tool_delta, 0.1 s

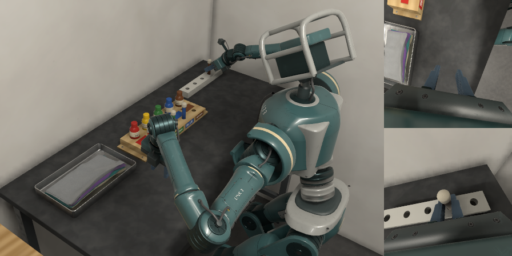R 116 974 1848, -62 65 44, 57 -1 82, 15. L -63 860 975, -4 96 26, 82 18 -54, 38. Base. Camera 1031, 2 58 81, 100 -4 0

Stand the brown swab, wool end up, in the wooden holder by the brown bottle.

R504500497500500500497 B500500500
